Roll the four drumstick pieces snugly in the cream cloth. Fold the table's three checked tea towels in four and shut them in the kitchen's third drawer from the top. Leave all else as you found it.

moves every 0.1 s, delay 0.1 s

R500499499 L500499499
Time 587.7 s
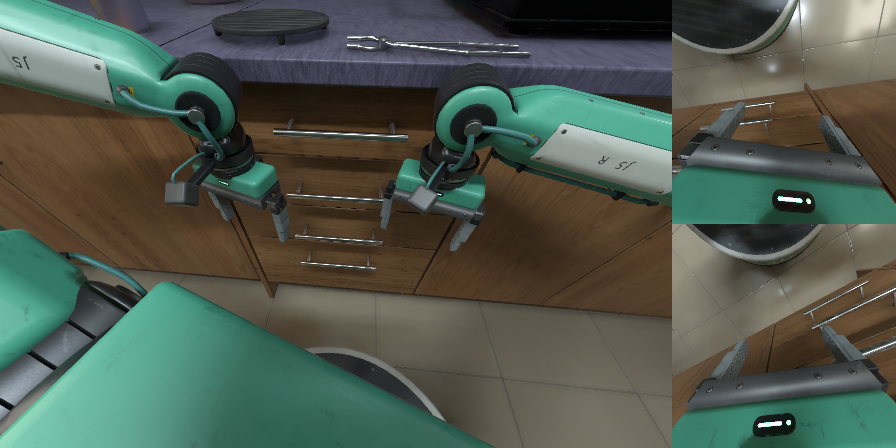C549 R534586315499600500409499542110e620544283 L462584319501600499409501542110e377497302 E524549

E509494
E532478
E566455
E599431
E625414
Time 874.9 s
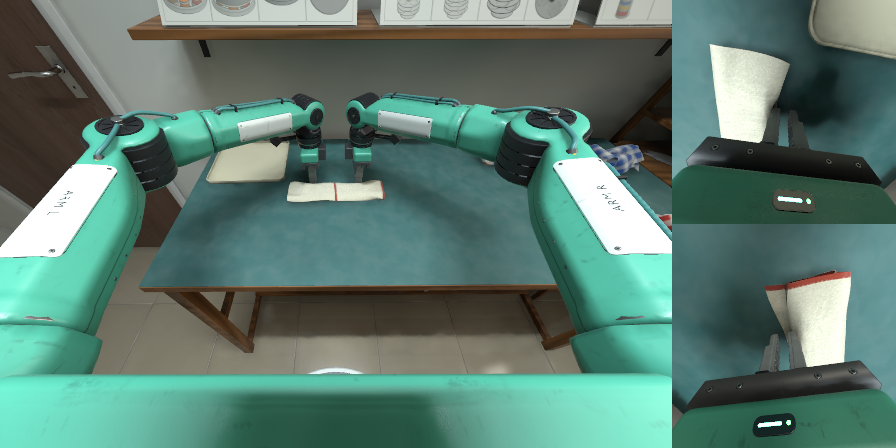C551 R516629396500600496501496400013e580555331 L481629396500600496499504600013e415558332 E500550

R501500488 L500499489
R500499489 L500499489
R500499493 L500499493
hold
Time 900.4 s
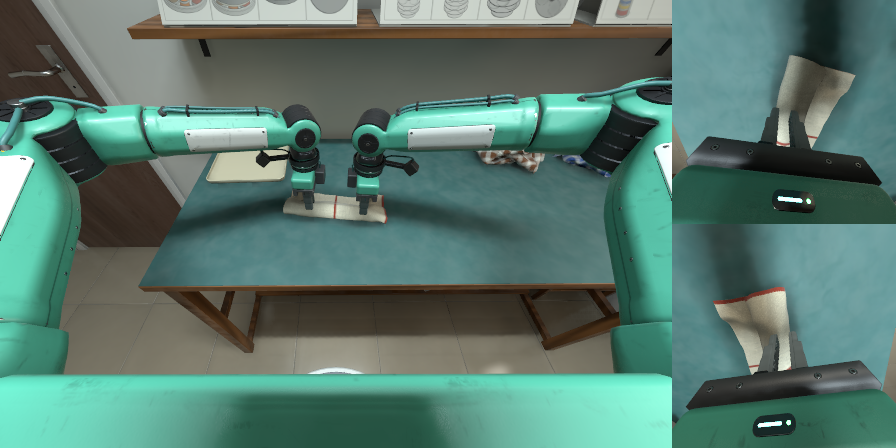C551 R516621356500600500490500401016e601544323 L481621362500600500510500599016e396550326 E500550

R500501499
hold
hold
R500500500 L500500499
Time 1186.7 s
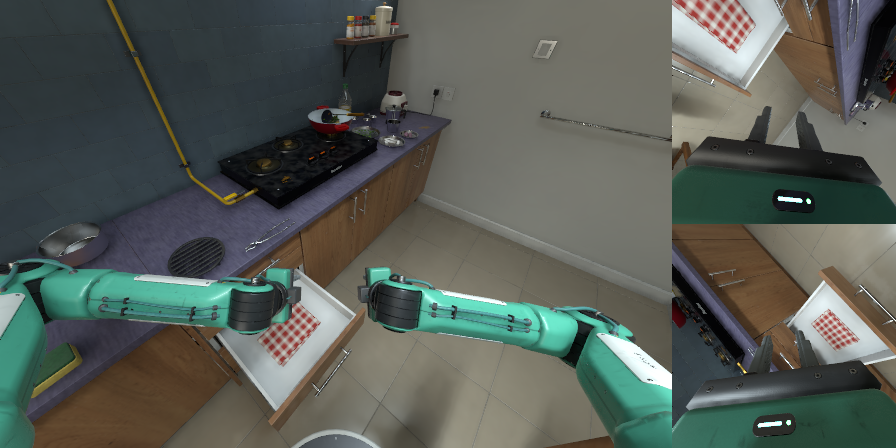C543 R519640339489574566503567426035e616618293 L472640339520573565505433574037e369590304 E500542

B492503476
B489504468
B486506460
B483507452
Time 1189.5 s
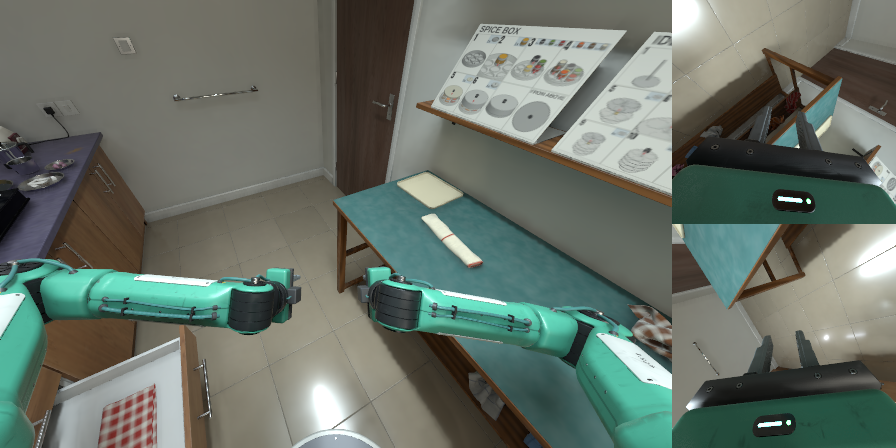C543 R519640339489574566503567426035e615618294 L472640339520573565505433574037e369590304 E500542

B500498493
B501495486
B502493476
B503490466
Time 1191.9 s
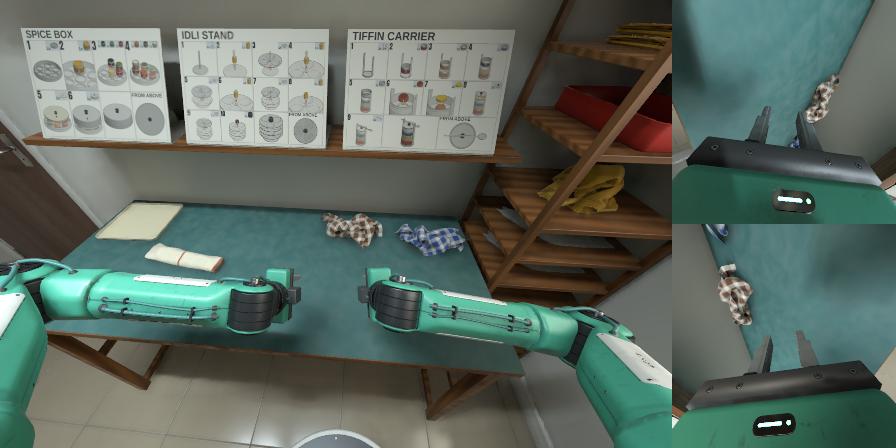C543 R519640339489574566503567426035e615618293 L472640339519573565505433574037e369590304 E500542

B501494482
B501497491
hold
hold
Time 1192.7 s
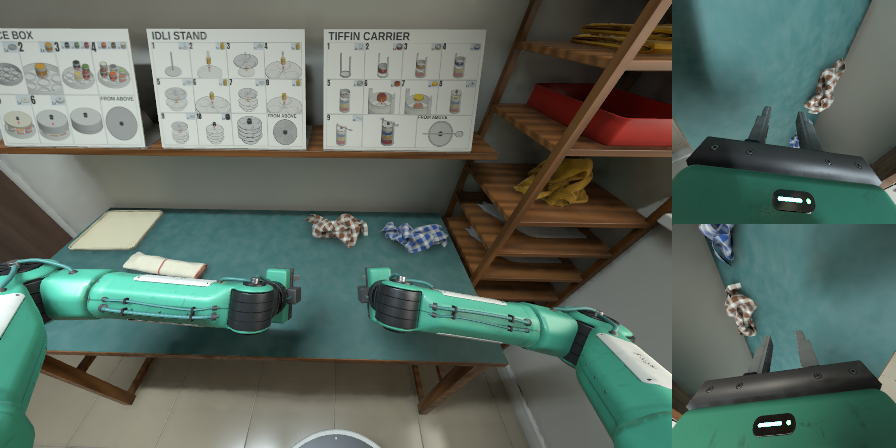C543 R519640339489574566503567426035e615618294 L472640339520573565505433574037e369590304 E500542

R504504522496512506500 L502503514496488494500
R505506527496514508500 L503504518495486493500
R505505527496515508500 L503503518495486493503
R506504526496515508500 L503502518496485493500
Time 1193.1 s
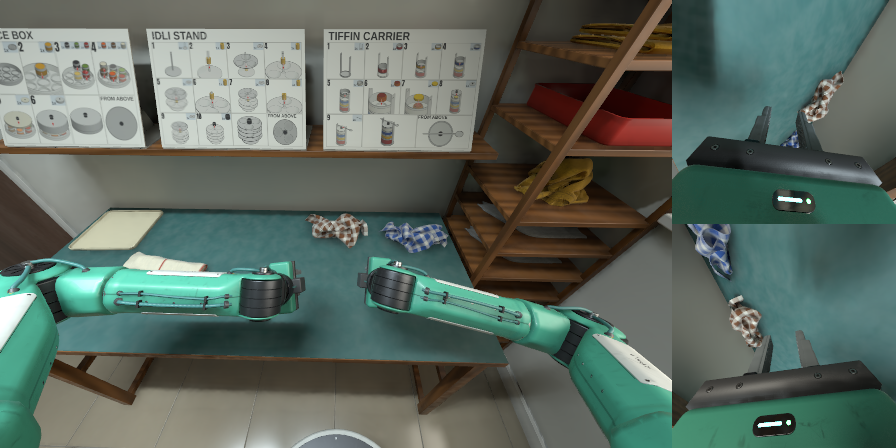C543 R521643349494577563482562423035e613620294 L473642346514576563485438577039e373593306 E500542

R505504526496515508500 L503502517496485494500
R505504526496514508500 L503503517495486494500
R505504526496514508500 L503503517495486493500
R505504526495515508500 L502503518496485493500
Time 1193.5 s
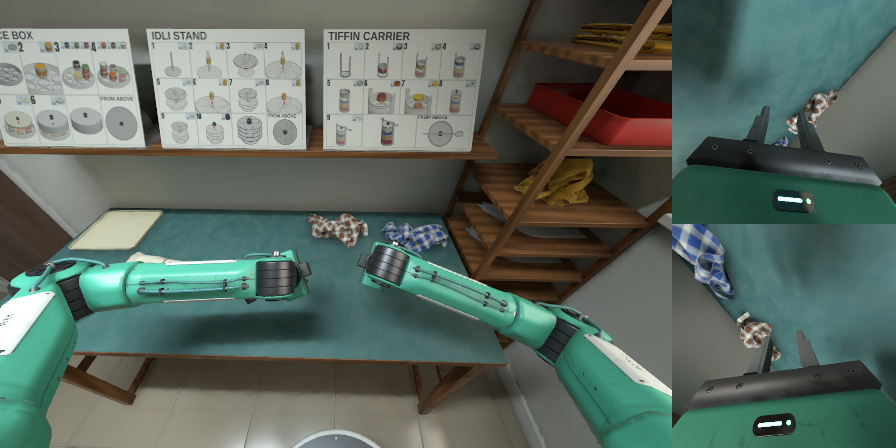C543 R523645361498581559459553426035e608622295 L475644353508579560463446576040e378596308 E500542

R505505526495515508497 L503503517496485493503e512505507
R505504526496514508500 L503503517496486493500
R506504526496514507500 L503503518495486493500
R505504526496514507500 L503503518495486493500
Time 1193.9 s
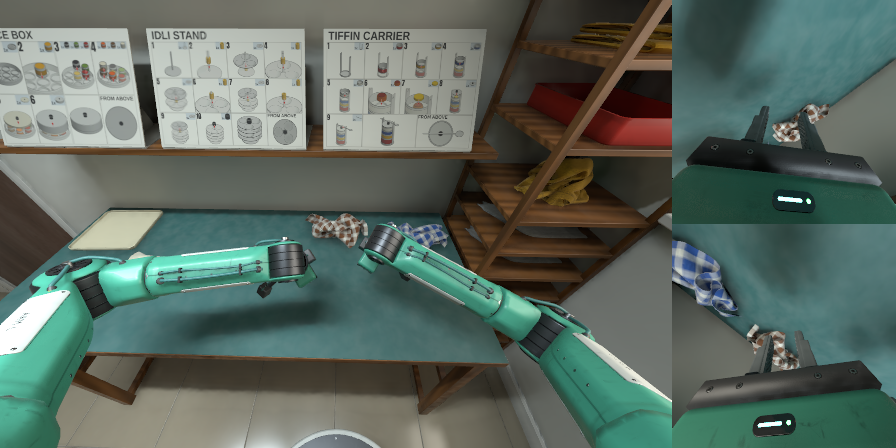C543 R526647372501585553438542434032e603624298 L476645361504583556442456569043e383599311 E500542

R504504526496515508500 L502503517496486493500
R503505526498515508500 L503504517497485493500
R502506525499515508500e485501507 L504504517497484492500
R502507525499516508500 L505503517497485492500
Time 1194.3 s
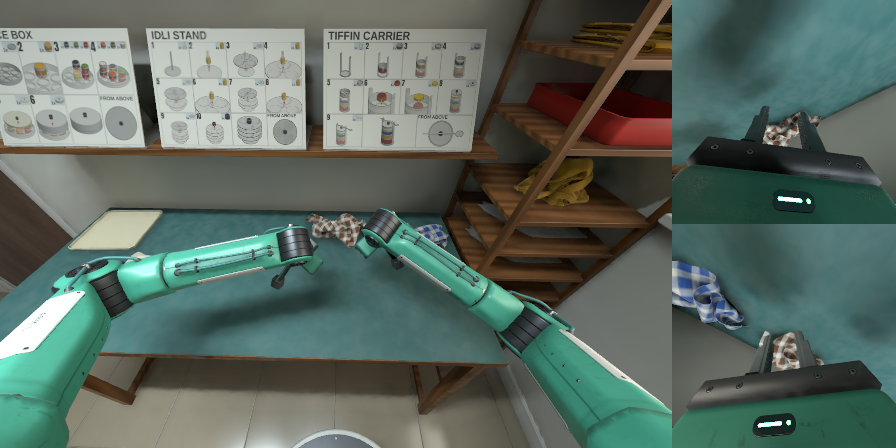C543 R527650384502587549421531447032e597625300 L478647369501586551424467556043e389602312 E500542

R502506526499516508500 L504503518498485491500
R501507525499516508500 L504504518498485491500
R501506525499515509500 L504504517497484491500
R502506525498515509500 L504503517497484492500
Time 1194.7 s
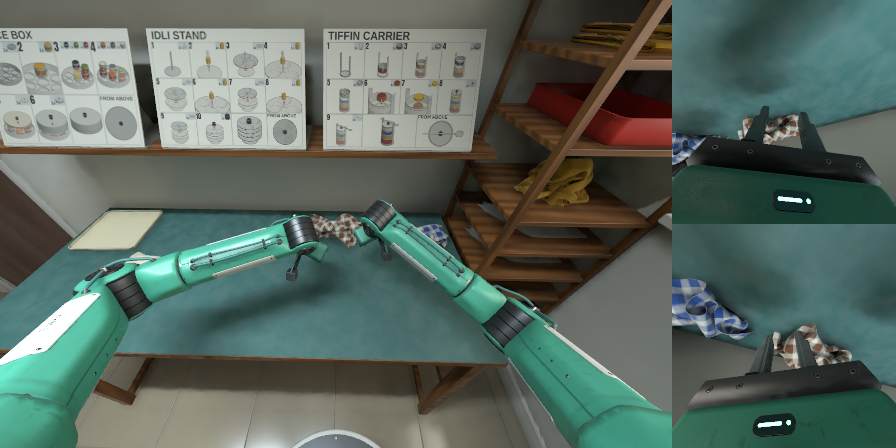C543 R528654395502589546408520467032e589625303 L479649377500588548410480538043e394606313 E500542

R502506526499516508500 L504504517498485492500e514504505
R501507525499516508500 L505504518498485492500
R501506525499516508500 L504503518498485491500
R502506525499516508500 L504504517497485491500
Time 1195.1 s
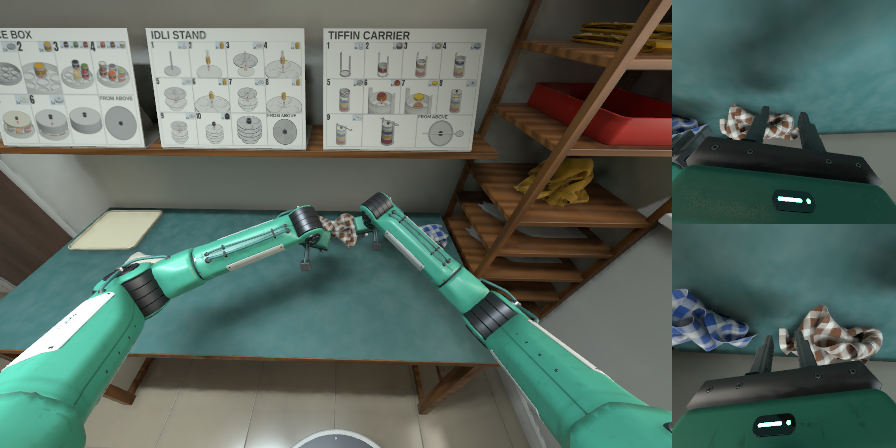C543 R529657406502590543401507490032e580624307 L481651385501590544402492517043e400608315 E500542

R502506523499514508500 L503504516498485492500
R501503514499509505500 L503501510499491495500
L501499503500497498500
hold
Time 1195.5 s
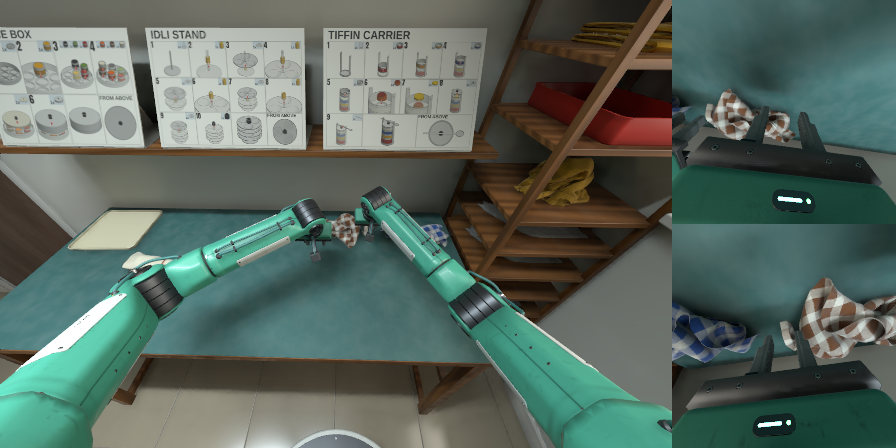C543 R529659412501591542400500503032e575622310 L482653389502591542400500503043e404610315 E500542

R501499498
hold
hold
L501499499
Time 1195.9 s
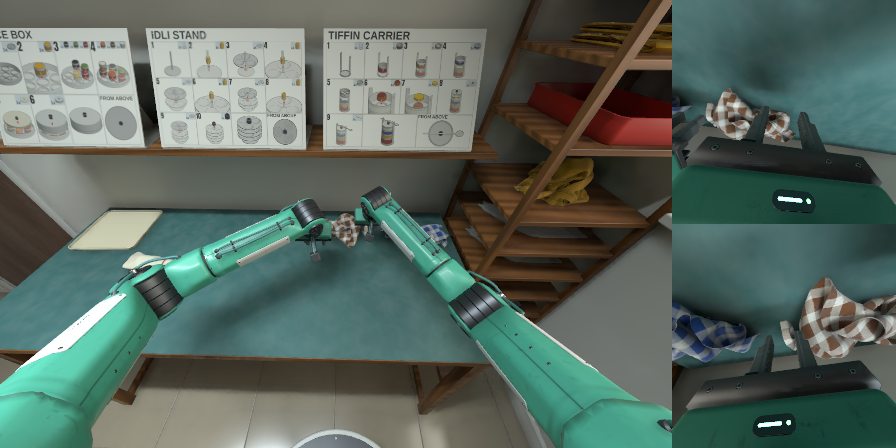C543 R529659413502591542400500503032e575622310 L482653389502591542400500503043e404610315 E500542

R501499498
hold
hold
R500499499
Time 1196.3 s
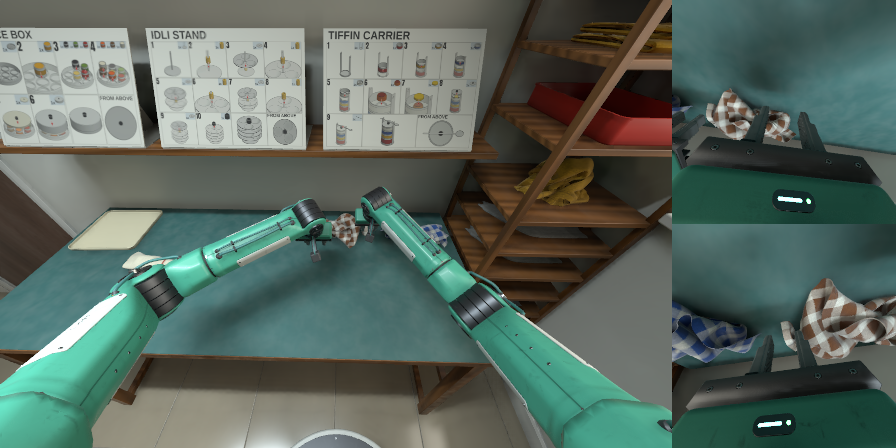C543 R530659412502591542400500503032e575622310 L483652389502591542400500503043e404610315 E500542

hold
R500504501
R501512505
R501518509
R501520510
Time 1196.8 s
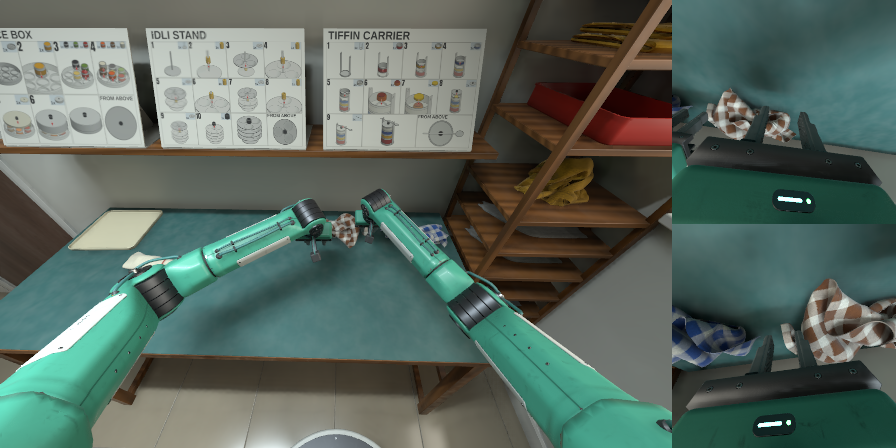C543 R530664415502591542400500503032e573622310 L483652389502591542400500503043e404610315 E500542

R500520510
R501520509501500500500
R501515507
hold
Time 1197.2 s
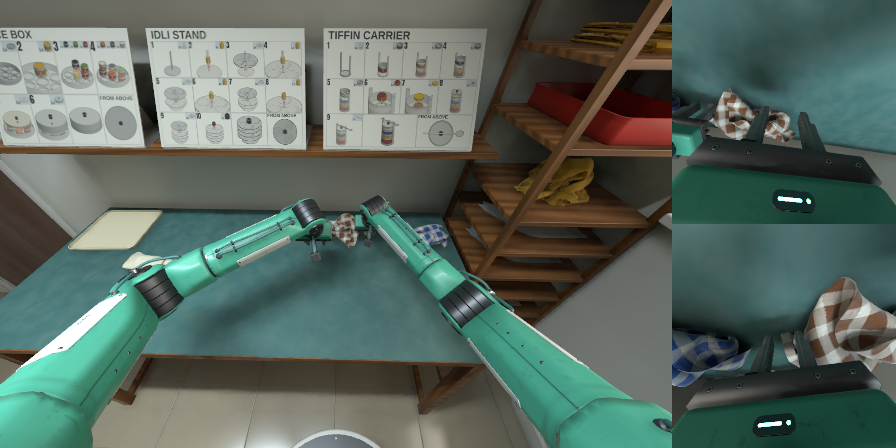C543 R530673419502591542400500503032e569621311 L483652389502591542400500503043e404610315 E500542

hold
R501498499
hold
R500499499500500500469
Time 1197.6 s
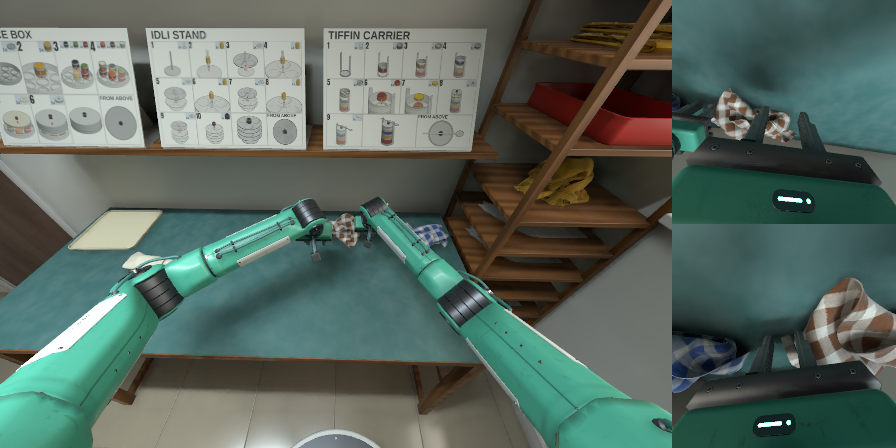C543 R530673419502591542400500503032e569621311 L483652389502591542400500503043e404610315 E500542

hold
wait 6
R500498499
hold
R500498499
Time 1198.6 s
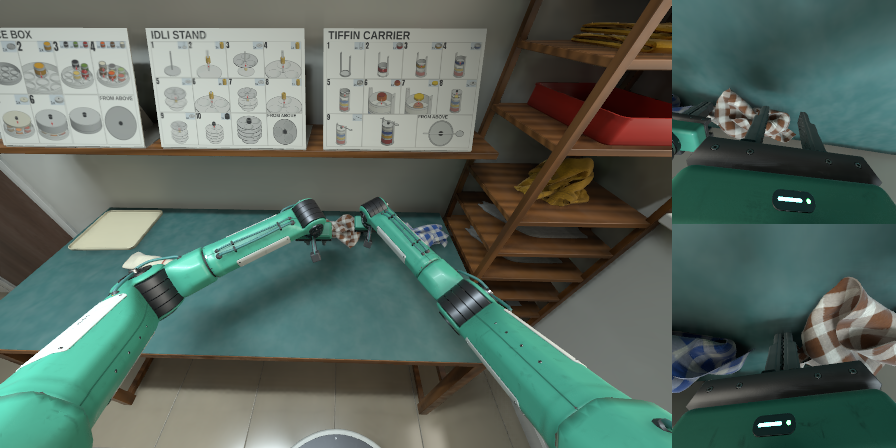C543 R530673419502591542400500503002e569621311 L483652389502591542400500503043e404610315 E500542

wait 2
R503495497500493498500 L505500500
R506492495501485495500 L510501500500501500500
R509491493501482493500 L513501500500502500500
R509491493500482493500e517495501 L513500501500503500500
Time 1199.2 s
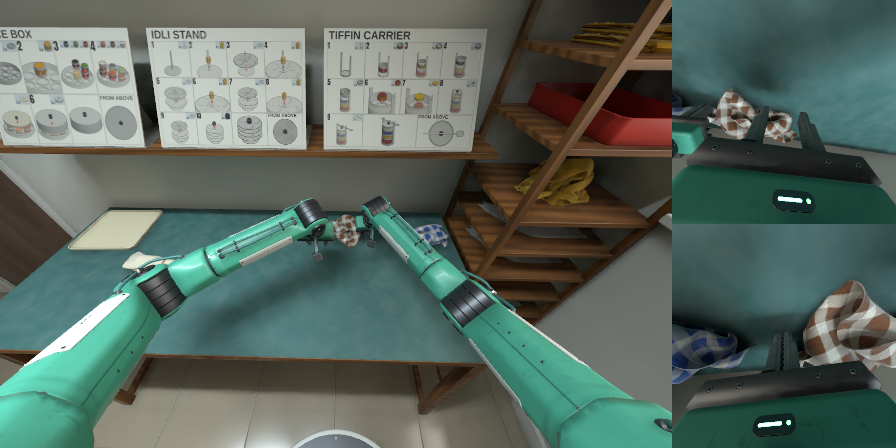C543 R532671418500590543401505490002e574622310 L485653389502591542400500504043e406610316 E500542

R507491494500482493500 L512501501
R507491494500481493500 L511501501500502500500
R507491494500481493500 L512501500
R508490494500482493500 L512500500500502500500
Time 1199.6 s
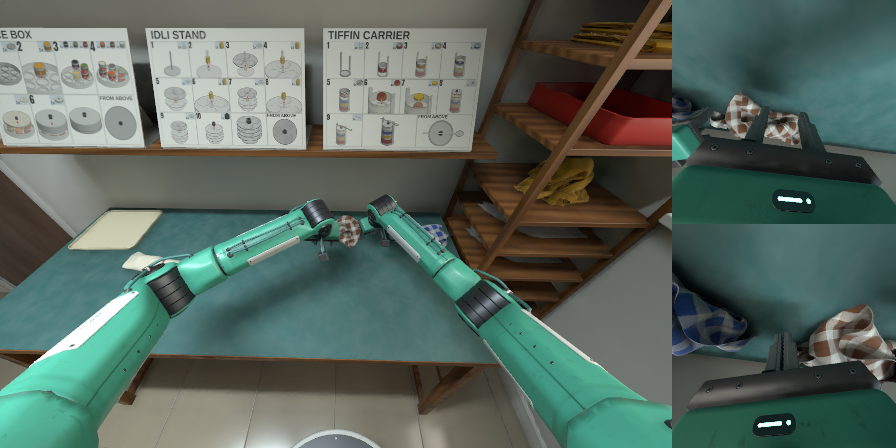C543 R535668416498590543408515463002e581620310 L490654390503591542400500508043e410610317 E500542

R508490494501482494500 L511501501500502500500
R507491494501482494500 L511501501501502500500
R507491493500482493500 L512501501501502500500
R507491494500483493500 L511501501500502500500
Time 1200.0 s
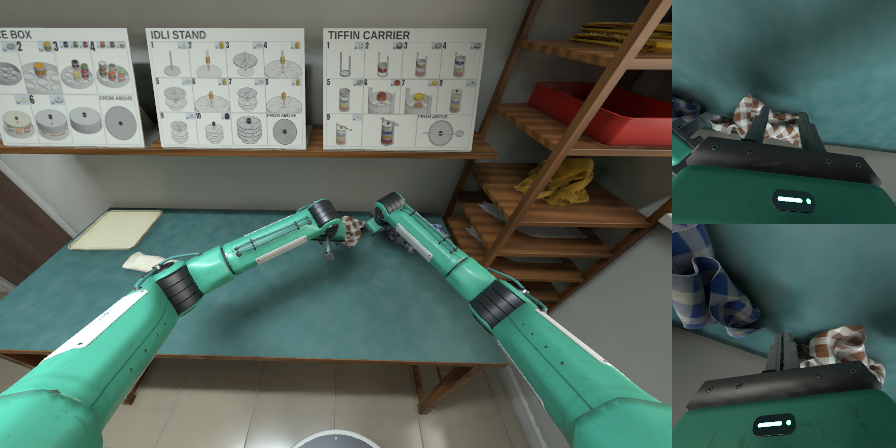C543 R538664414495590543423524441002e587618309 L495655391504591542401500510043e414611318 E500542

R505494496500489496500 L507500500
hold
hold
hold
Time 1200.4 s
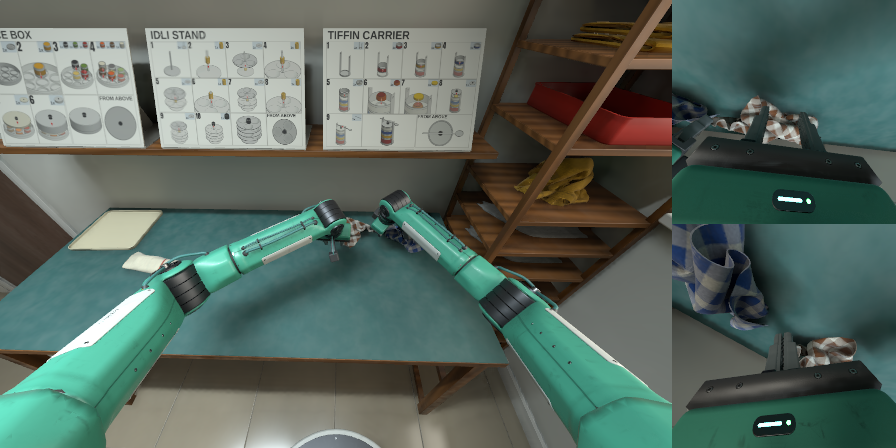C543 R540662412494591542433527431002e590617309 L498655391505591542401500512043e416610319 E500542

hold
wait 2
L499499498
hold
hold
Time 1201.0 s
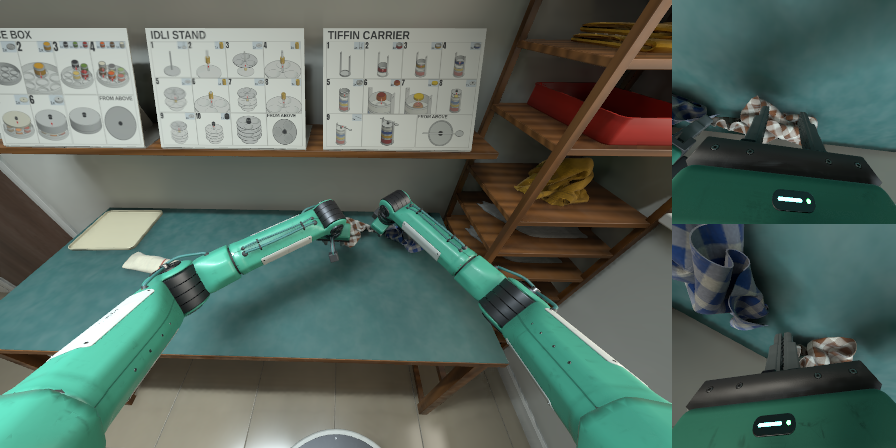C543 R540662412494591542432527431002e590617309 L497655391505591542401500512043e416611318 E500542

hold
L509503504500499499500
L518507510500497499503e524498505
L523509512500496499500e530498506
L524509512500496498500e530498505
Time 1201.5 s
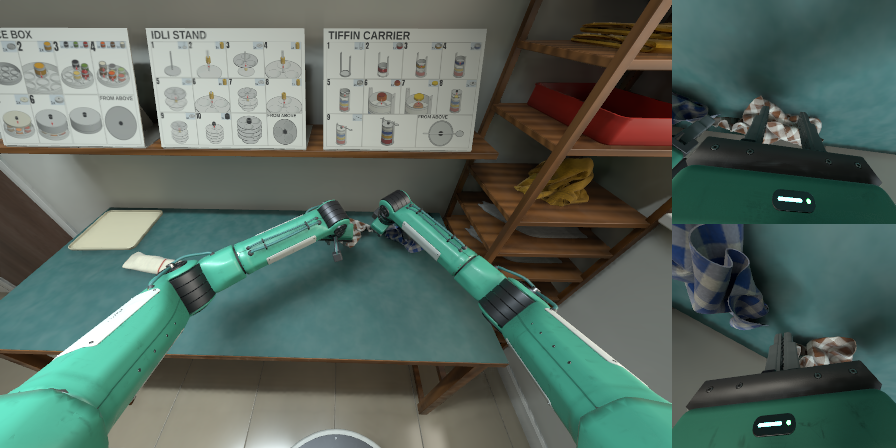C543 R540663413494591542432527431002e590617309 L504658394505591542400501508046e423610320 E500542

L523510511500497498500
L521509511500497498500
L513512509
L505514508
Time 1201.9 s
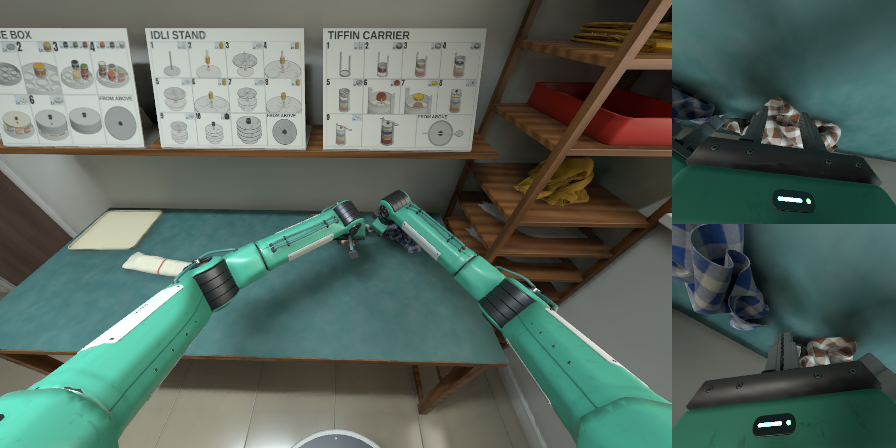C543 R540662412494591542432527431002e590617309 L512662399505591541400504504046e434610321 E500542

L500516507501500500500
L500516506
L501517506
L501515506
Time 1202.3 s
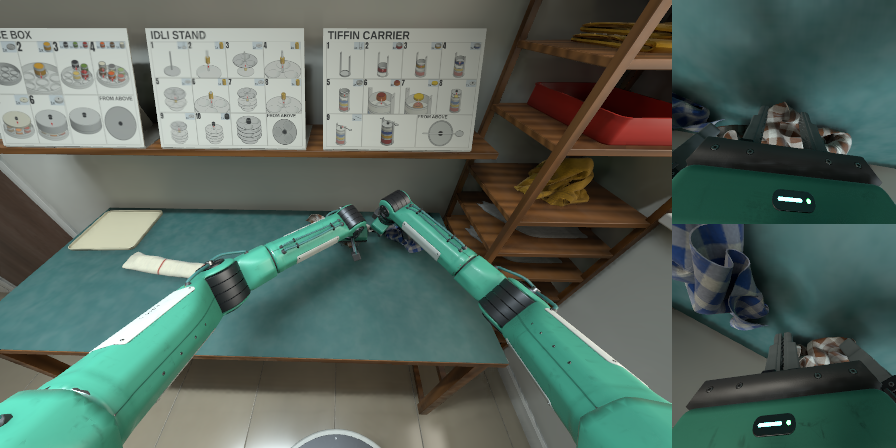C543 R540662412494591542432527431002e590617309 L513669402505591542400504504046e439612320 E500542

L500509504
hold
hold
hold
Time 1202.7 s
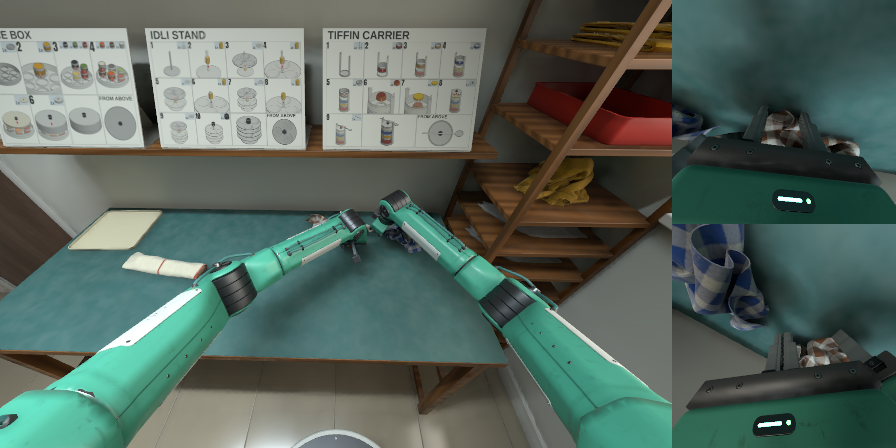C543 R540662412494591542432527431002e590617309 L513673404505591542400504504046e440612319 E500542

hold
L499499499500500500460
L499499499500500500460
L499498499500500500461
hold
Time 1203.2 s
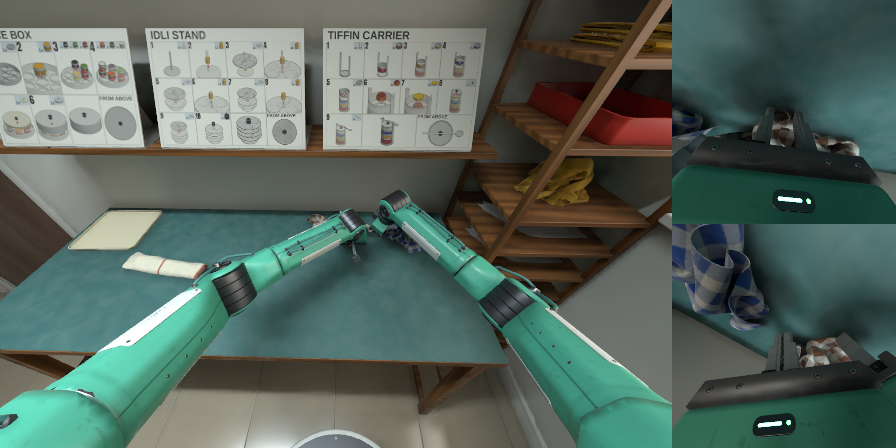C543 R540662412494591542432527431002e590617309 L513673404505591542400503504007e440612319 E500542

hold
hold
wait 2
R499493490500496497500 L495491491500506503500
R498486482500493495500 L490482483499512506500
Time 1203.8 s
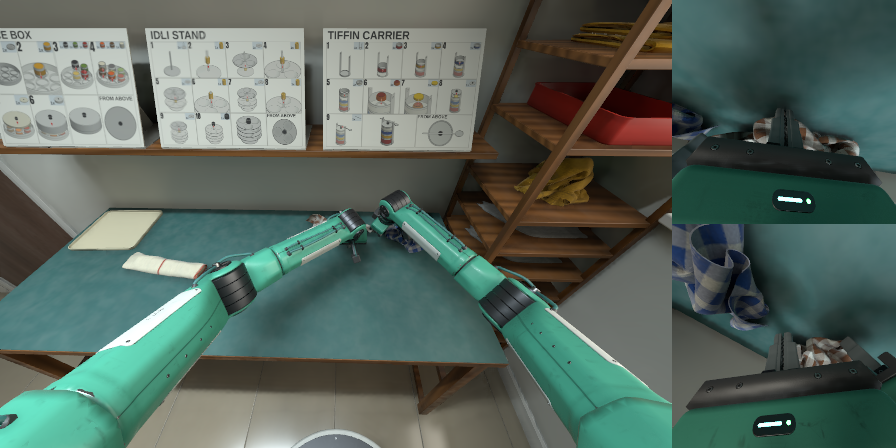C543 R539661410495591541436529429002e590617308 L512671401505591542400501510002e439612319 E500542

R497483478499491494500 L486478479499515508500
R497484478498491494500 L486478479499515508500
R498484479498490493500 L487479479499515508500e476489504
R498484479499490493500 L487479480499515508500
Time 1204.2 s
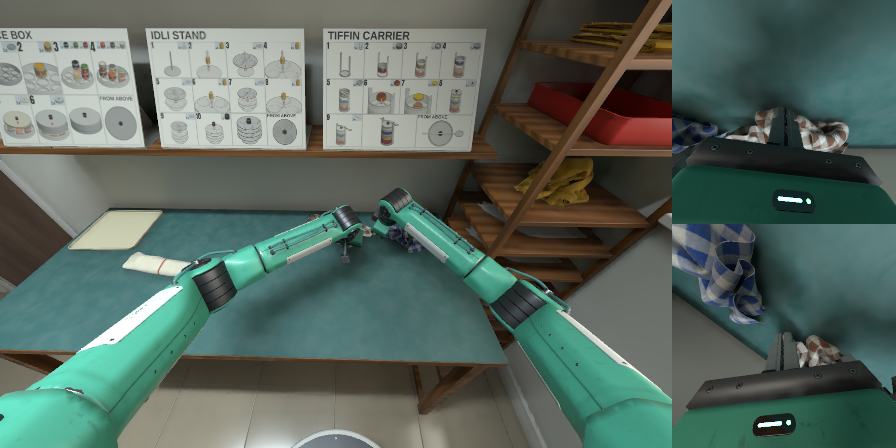C543 R539655403497592539447532422002e596616307 L507663394503592540405491529002e427609321 E500542

R498484479499491494500 L487479480498515508500
R498484479499491494500 L487479479498515507500
R499484479499491494500 L487479479499515508500
R497483478499491494500 L487478479499515508500
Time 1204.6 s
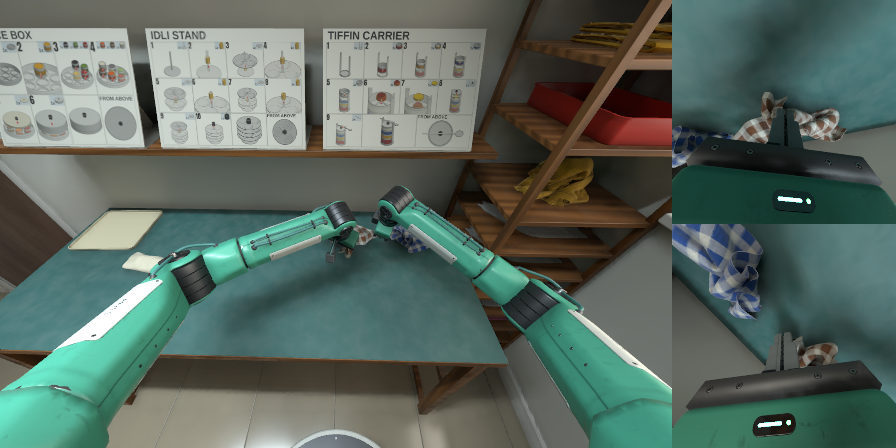C543 R538649394500592538461535415002e601614306 L502654386502592538415481549002e418605322 E500542

R495476473498491495500 L485475477498516507500
R493470468497492496500 L482471475497516506500
R492467465497492497500e508488503 L480469474497516506500
R491466464497492498500 L480468474497516506500
